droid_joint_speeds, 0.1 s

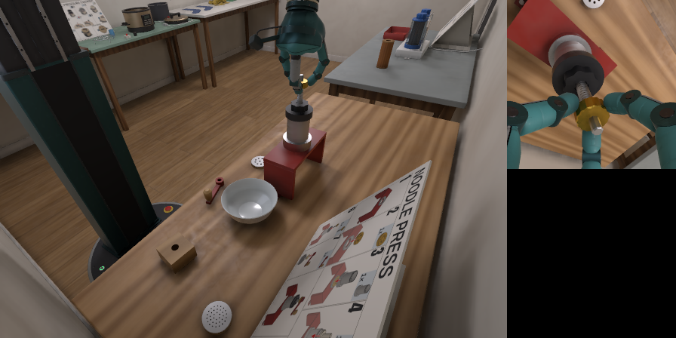R joints -24 55 34 -23 -94 -77, 592 230 285, -5 28 -96, -18 94 29, 27, tips 0 -22 152, 19 11 152, -19 11 152. Torso joints 839. Base. Camera 828 -334 526, -43 64 -64, 85 53 -5

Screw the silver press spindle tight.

[0.01, 0.02, -0.05, 0.47, -0.65, 1.99, 0.92, 0.000, 0.000, 0.000, 0.000, 0.000, 0.000, 0.000, 0.000, 0.000, 0.000, 0.000, 0.000, 0.00]
